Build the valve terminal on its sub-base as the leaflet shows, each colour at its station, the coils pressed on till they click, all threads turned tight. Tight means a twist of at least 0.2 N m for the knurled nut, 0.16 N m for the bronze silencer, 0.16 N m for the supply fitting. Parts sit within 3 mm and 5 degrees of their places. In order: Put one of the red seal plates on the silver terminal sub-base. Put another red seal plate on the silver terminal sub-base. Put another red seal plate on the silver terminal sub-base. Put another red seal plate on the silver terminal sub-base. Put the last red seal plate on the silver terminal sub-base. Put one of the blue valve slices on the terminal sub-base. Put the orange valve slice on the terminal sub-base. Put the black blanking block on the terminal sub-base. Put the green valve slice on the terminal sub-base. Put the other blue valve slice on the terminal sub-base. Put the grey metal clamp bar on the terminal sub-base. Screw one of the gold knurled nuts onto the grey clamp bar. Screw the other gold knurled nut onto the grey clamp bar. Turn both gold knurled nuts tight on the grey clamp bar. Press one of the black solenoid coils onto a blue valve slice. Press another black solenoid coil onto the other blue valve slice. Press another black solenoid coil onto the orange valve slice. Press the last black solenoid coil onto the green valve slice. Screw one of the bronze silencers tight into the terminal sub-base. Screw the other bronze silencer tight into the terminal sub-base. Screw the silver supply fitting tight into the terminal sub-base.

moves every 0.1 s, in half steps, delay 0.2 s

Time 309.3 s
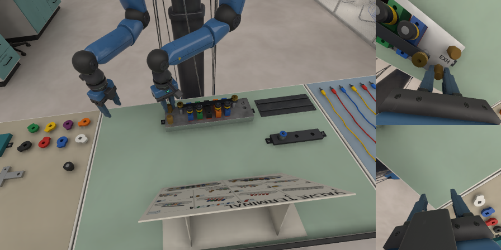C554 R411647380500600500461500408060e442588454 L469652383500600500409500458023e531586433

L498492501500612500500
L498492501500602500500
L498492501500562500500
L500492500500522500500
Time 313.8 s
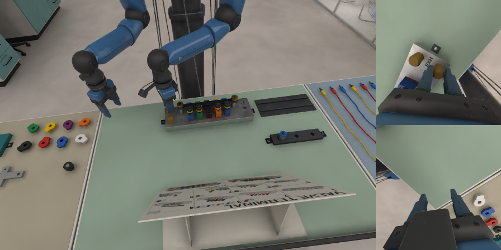C554 R411647380500600500461500408060e442588454 L469652384499600500454499589024e531586434

L500500500500500500500
hold
hold
L500500500500550500500
L500500500500600500500
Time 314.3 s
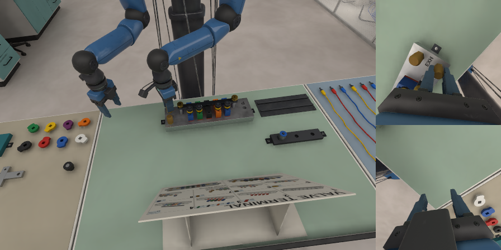C554 R411647380500600500461500408060e442588454 L469652384500600500453500588023e531586434

L500500500500616500500
L500500500500618500500
L500500500500618500500
L500500500500618500500
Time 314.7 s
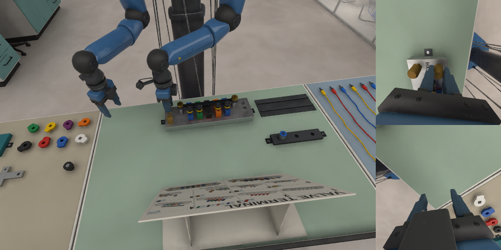C554 R411647380500600500461500408060e442588454 L469652383500600500522500598023e531586434

L500500500500618500500
L500500500500616500500
L500500500500616500500
L500500500500618500500
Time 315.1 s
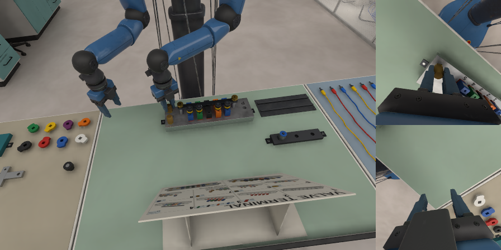C554 R411647380500600500461500408060e442588454 L469652383500600500590500544023e531586434

L500500500500618500500
L500500500500618500500
L500500500500618500500
L500500500500618500500
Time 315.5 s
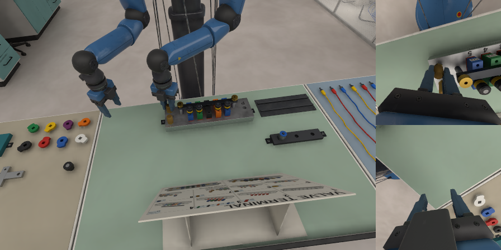C554 R411647380500600500461500408060e442588454 L469652383500600500591500458023e531586433

L500500500500618500500
L500500500500618500500
L500500500500618500500
L500500500500618500500
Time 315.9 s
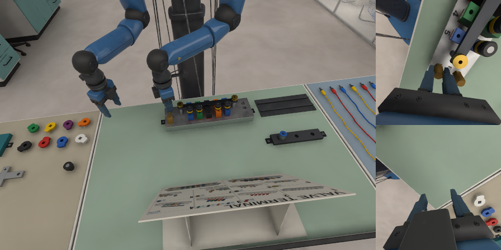C554 R411647380500600500461500408060e442588454 L469652383500600500523500403023e531586434

L500500500500618500500
L500500500500618500500
L500500500500618500500
L500500500500618500500
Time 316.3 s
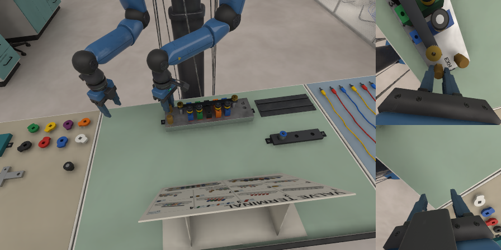C554 R411647380500600500461500408060e442588454 L469652384500600500438500421023e531586434

L500500500500618500500
L500500500500616500500
L500500500500616500500
L500500500500612500510
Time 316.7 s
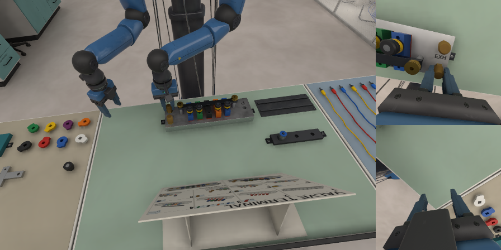C554 R411647380500600500461500408060e442588454 L469652384500600500400500499023e531586434

L500500500500578500507
L500500500500536500500
L500500500500512500500
hold
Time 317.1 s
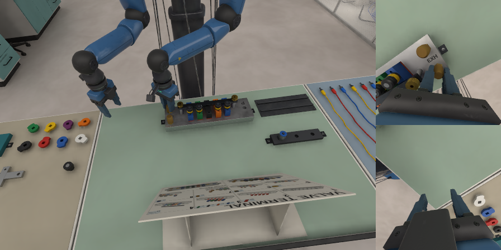C554 R411647380500600500461500408060e442588454 L469652384500600500422500562023e531586434

hold
L500500500500500500500
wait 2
L500500500500450500500
L500500500500400500500
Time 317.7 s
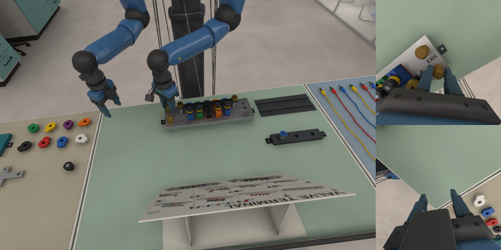C554 R411647380500600500461500408060e442588454 L469652383500600500424500564030e531586434

L500500500500384500500
L500498500500382500500
L500498500500382500500
L500500500500384500500
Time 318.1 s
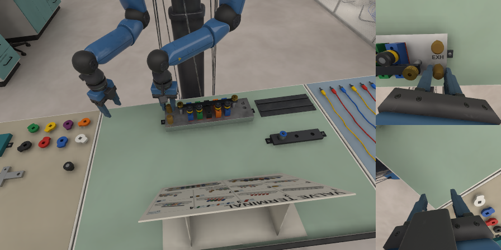C554 R411647380500600500461500408060e442588454 L469653383500600500400500499030e531586434

L500500500500382500500
L501500502502382499500
L501500502502382499500
L500500500500382500500
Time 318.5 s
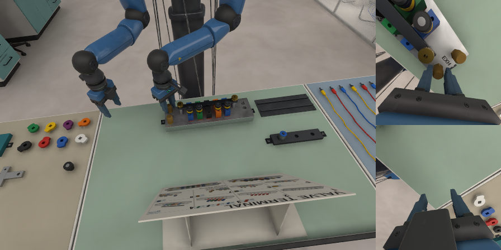C554 R411647380500600500461500408060e442588454 L469652383500600500438500422030e531586434

L499500498500382500500
L500498500500382500500
L500498500500382500500
L500500500500382500500
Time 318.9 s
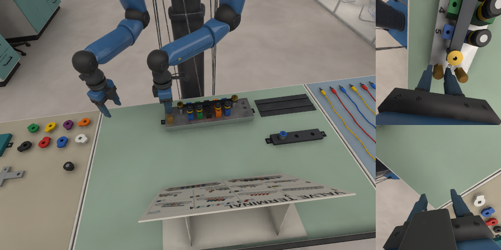C554 R411647380500600500461500408060e442588454 L469653383500600500523500403030e531586433

L500500500500384500500
L500500500500382500500
L498500501500382500500
L498500501500382500500
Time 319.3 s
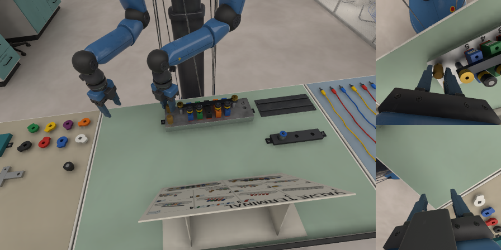C554 R411647380500600500461500408060e442588454 L469652383500600500590500457030e531586434

L501498502500382500500
L501498502500384500500
L500500500500384500500
L500500500500382500500
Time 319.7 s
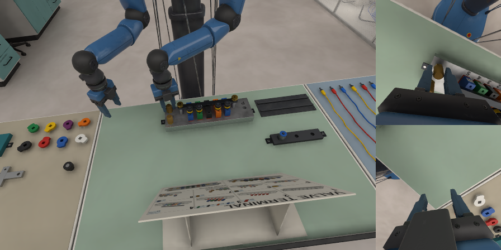C554 R411647380500600500461500408060e442588454 L469652384500600500590500544030e531586434

L500500500500382500500
L500500500500382500500
L500500500500382500500
L500498500500390500482
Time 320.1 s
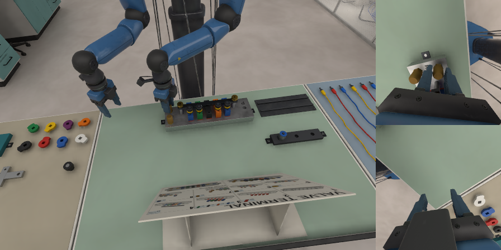C554 R411647380500600500461500408060e442588454 L469653384500600500522500597030e531586433

L500498500500424500500
L500500500500462500500
hold
L500500500500498500500
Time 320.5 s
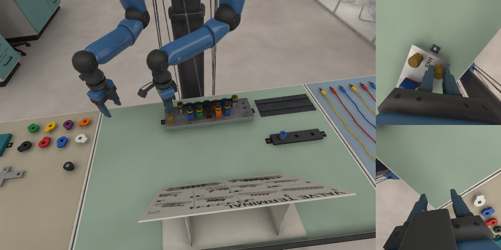C554 R411647380500600500461500408060e442588454 L469652383500600500456500590024e531586433

hold
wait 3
L500500500500550500500
L500500500500600500500
L500500500500616500500
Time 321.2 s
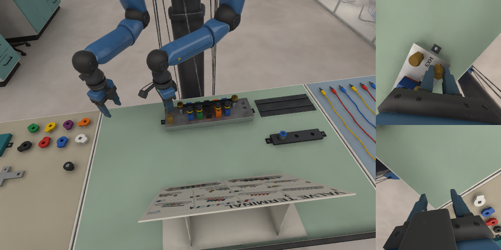C554 R411647380500600500461500408060e442588454 L469652383500600500458500591023e531586433

L500500500500616500500
L500500500500618500500
L500500500501618502500
L500500500501618502500
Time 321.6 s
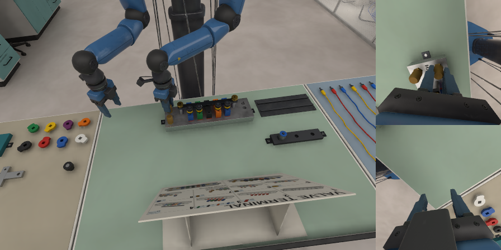C554 R411647380500600500461500408060e442588454 L469652384500600500543500590023e531586433

L500500500500618500500
L500500500500618500500
L500500500501618502500
L500500500501618502500
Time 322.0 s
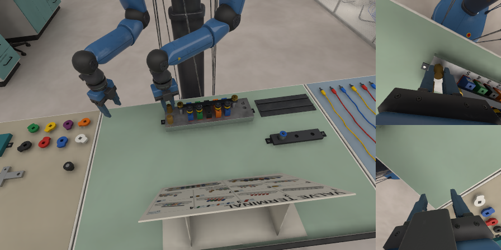C554 R411647380500600500461500408060e442588454 L469652384500600500597500523023e531586433

L500500500500616500500
L500500500500618500500
L500500500500618500500
L500500500500618500500
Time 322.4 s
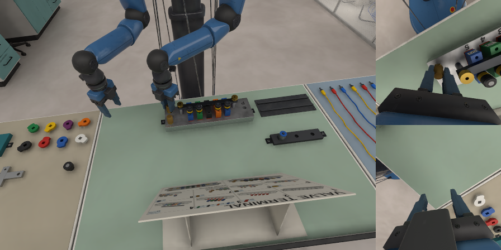C554 R411647380500600500461500408060e442588454 L469652384500600500579500438023e531586434

L500500500500618500500
L500500500500618500500
L498500501500618500500
L498500501500618500500
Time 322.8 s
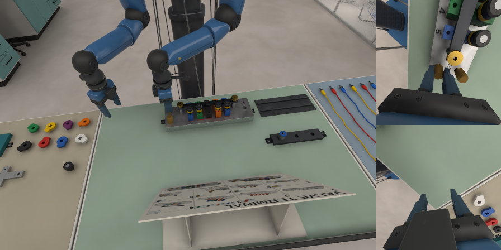C554 R411647380500600500461500408060e442588453 L469653383500600500501500400023e531586434

L498500501500618500500
L498500501500618500500
L498500501500618500500
L500500500500618500500
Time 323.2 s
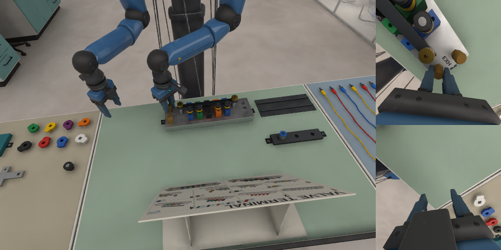C554 R411647380500600500461500408060e442588453 L469653383500600500422500437023e531586434

L500500500500618500500
L500500500500618500500
L500500500500610500510
L500500500500574500507
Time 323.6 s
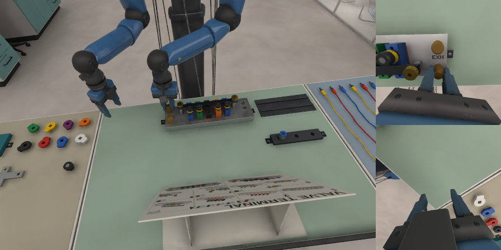C554 R411647380500600500461500408060e442588454 L469653383500600500402500522023e531586434

L500500500500536500500
L500500500500514500500
hold
hold
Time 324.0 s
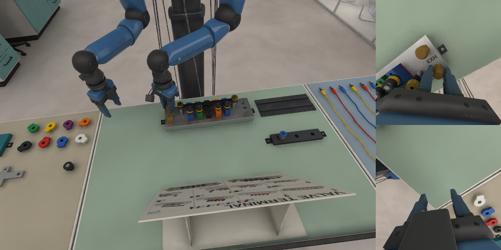C554 R411647380500600500461500408060e442588454 L469653383500600500423500564033e531586433

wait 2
L501500502500450500500
L501500502500400500500
L500500500500384500500
L500500500500384500500
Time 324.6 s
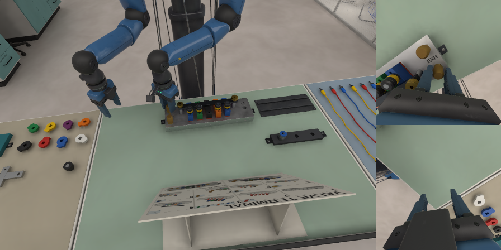C554 R411647380500600500461500408060e442588454 L469653383500600500415500552030e531586434

L500500500500382500500
L500500500500382500500
L500500500502382499500
L500500500502382499500
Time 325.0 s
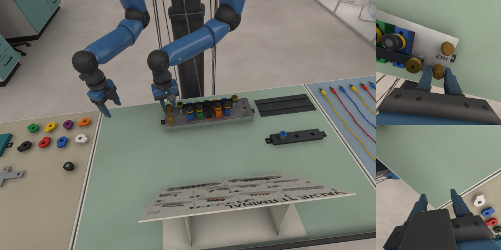C554 R411647380500600500461500408060e442588454 L469653383500600500406500466030e531586434

L500498500500384500500
L500498500500384500500
L500500500500382500500
L500500500500382500500
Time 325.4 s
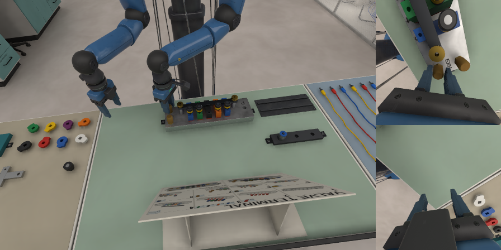C554 R411647380500600500461500408060e442588454 L469653383500600500467500406030e531586433

L501500502500382500500
L498500501500382500500
L498500501500382500500
L500498500500382500500
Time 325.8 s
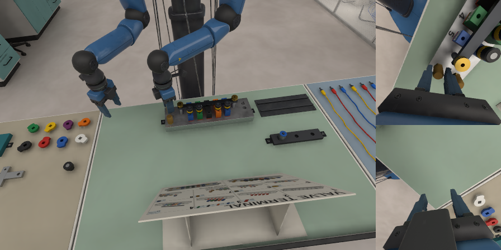C554 R411647380500600500461500408060e442588454 L469653383500600500553500415030e531586434

L500500500500382500500
L500500500500382500500
L500500500500382500500
L500498500500384500500
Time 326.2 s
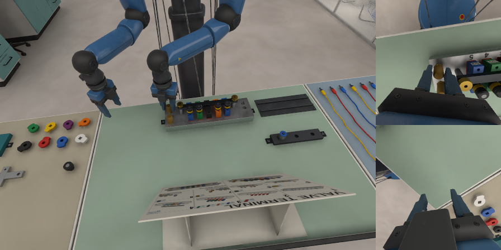C554 R411647380500600500461500408060e442588454 L469653383500600500599500489030e531586434

L500498500500384500500
L500500500500382500500
L500500500500382500500
L500500500500382500500
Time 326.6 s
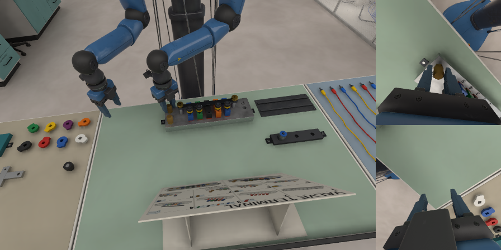C554 R411647380500600500461500408060e442588454 L469653383500600500571500570030e531586433

L501500502500382500500
L501500502500388500482
L500500500500424500500
L500500500500464500500
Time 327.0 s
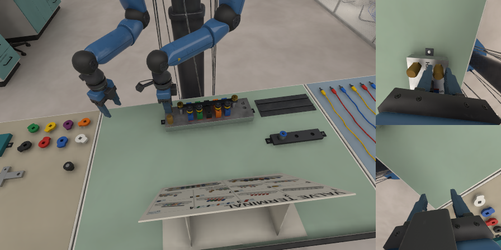C554 R411647380500600500461500408060e442588454 L469653383500600500489500599030e531586433

L500498500500486500500
hold
hold
hold
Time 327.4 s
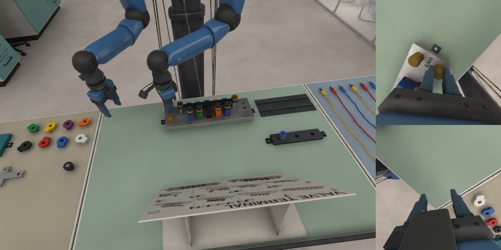C554 R411647380500600500461500408060e442588454 L469653383500600501453500588023e531586433

hold
L500500500500550500500
L500500500500600500500
L500500500498618501500
L500500500500618500500
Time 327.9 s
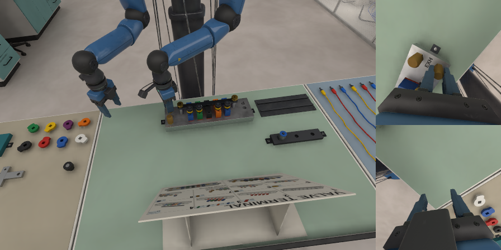C554 R411647380500600500461500408060e442588454 L469653383500600501467500594023e531586433

L500500500500618500500
L500500500501618502500
L500500500500618500500
L500500500500618500500
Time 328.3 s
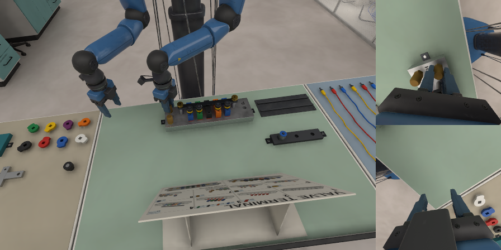C554 R411647380500600500461500408060e442588454 L469653384500600500553500585023e531586433

L500500500501618502500
L500500500500618500500
L500500500500618500500
L500500500501618502500
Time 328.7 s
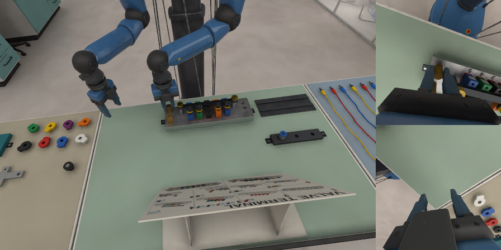C554 R411647380500600500461500408060e442588454 L469653384500600500599500512023e531586434

L500500500500618500500
L500500500500618500500
L500500500500618500500
L500500500500618500500
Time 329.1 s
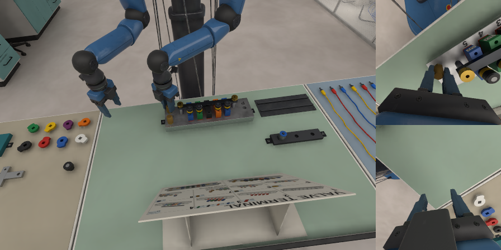C554 R411647380500600500461500408060e442588454 L469653384500600500571500430023e531586434

L500500500500618500500
L500500500500618500500
L500500500500618500500
L500500500500616500500
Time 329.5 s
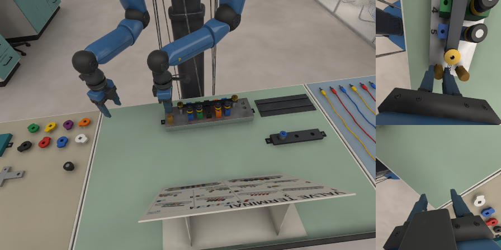C554 R411647380500600500461500408060e442588454 L469653383500600500489500401023e531586434

L500500500500616500500
L500500500500618500500
L500500500500618500500
L500500500500618500500
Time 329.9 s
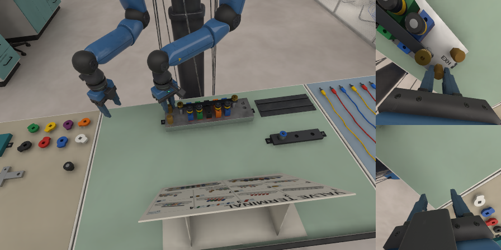C554 R411647380500600500461500408060e442588454 L469653383500600500416500446023e531586434

L500500500500618500500
L500500500500612500510
L500500500500576500507
L500500500500536500500
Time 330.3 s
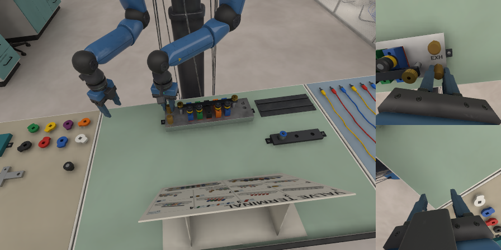C554 R411647380500600500461500408060e442588454 L469653383500600500405500532023e531586433

L500500500500514500500
hold
hold
hold
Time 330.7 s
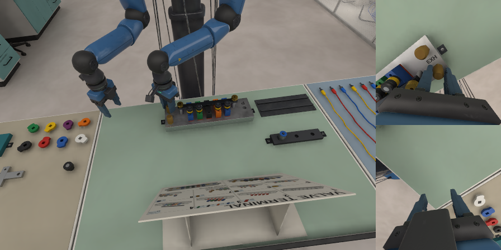C554 R411647380500600500461500408060e442588454 L469653383500600500424500565030e531586433

hold
L500498500500452500500
L500498500500406500500
L500498500500390500500
L501500502500388500500
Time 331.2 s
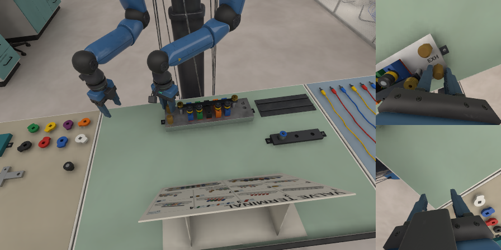C554 R411647380500600500461500408060e442588454 L469653383500600500410500544030e531586433

L501500502500390500500
L500500500500390500500
L500500500500388500500
L500500500500388500500
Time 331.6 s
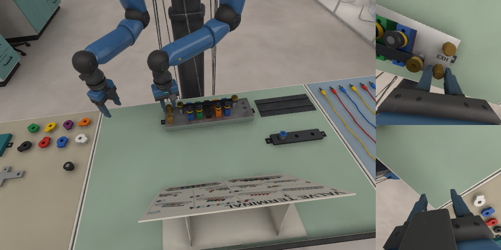C554 R411647380500600500461500408060e442588454 L469653384500600500407500462030e531586434

L500498500502390499500
L500498500502390499500
L500500500500388500500
L500500500500388500500
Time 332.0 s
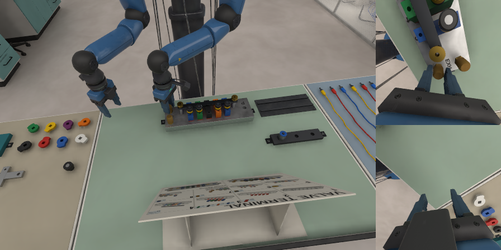C554 R411647380500600500461500408060e442588454 L469653383500600500467500406030e531586433

L500500500500390500500
L500500500500396500482
L500500500500428500500
L500500500500464500500
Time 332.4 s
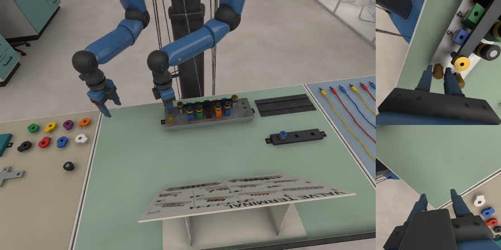C554 R411647380500600500461500408060e442588454 L469653383500600500548500413030e531586433

hold
L500498500500498500500
hold
hold
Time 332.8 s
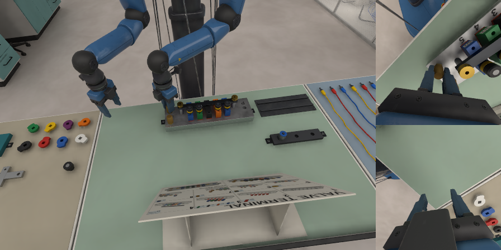C554 R411647380500600500461500408060e442588454 L469653383500600500569500428023e531586433

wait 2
L500496500500546500500
L500496500500594500500
L500494500500610500500
L500492500500610500500
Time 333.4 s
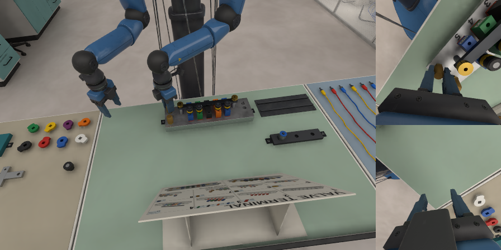C554 R411647380500600500461500408060e442588454 L469653383500600500549500413023e531586433

L500492500500610500500
L500492500500610500500
L500492500500612500500
L500492500500612500500
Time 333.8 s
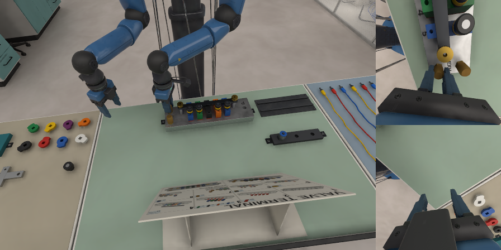C554 R411647380500600500461500408060e442588454 L469653384500600500468500405023e531586434

L500492500500612500500
L500492500500612500500
L500492500500614500500
L500494500500614500500
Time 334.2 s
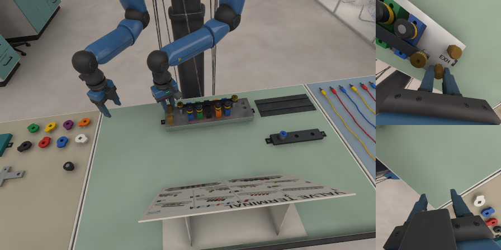C554 R411647380500600500461500408060e442588454 L469653384500600500408500460024e531586433

L500496500500614500500
L500496500501606502500
L501498502501574502500
L501498502500538500500
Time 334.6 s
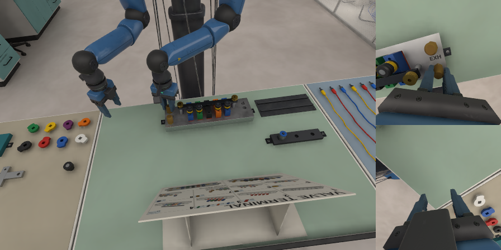C554 R411647380500600500461500408060e442588453 L469653383500600500409500542024e531586433

L501498502500516500500
hold
hold
L500498500500502500510
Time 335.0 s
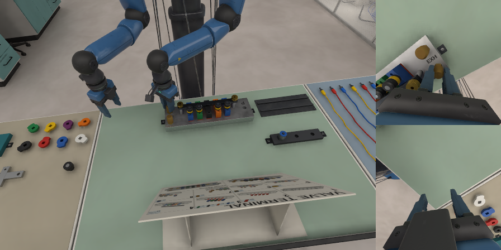C554 R411647380500600500461500408060e442588454 L469652383500600500423500564023e531586433

L500498500500502500507
hold
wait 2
L501500502
L501496502
